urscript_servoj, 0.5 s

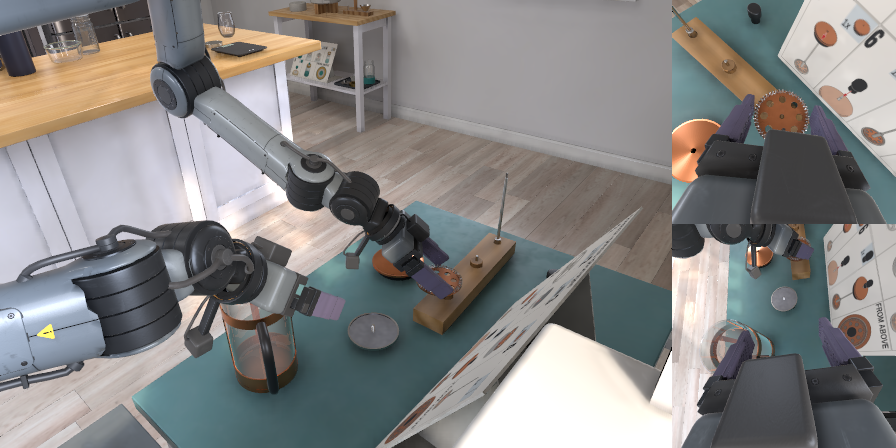R joints 0 29 -51 113 -34 -36 21, 277 55 214, 19 68 -70, 97 -26 0, 94. L joints -21 12 -11 92 17 -29 19, 411 312 89, 67 19 -71, 27 -96 0, 80. Torso joints 673. Base. Camera 528 -390 636, -34 77 -53, 93 37 -6
servoj([0.0072, 0.5042, -0.8911, 1.9643, -0.5928, -0.6306, 0.3639]) # right
rq_move(0) # right
servoj([-0.3698, 0.2181, -0.1940, 1.6013, 0.3034, -0.5013, 0.3344]) # left
rq_move(37) # left
set_torso([0.673])
set_base([0.000, 0.000, 0.0000])

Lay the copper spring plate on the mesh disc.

servoj([-0.5486, 0.4056, -0.3059, 1.7162, 0.0240, -0.2945, 0.2549]) # left
rq_move(65) # left
set_base([0.000, 0.000, 0.0002])
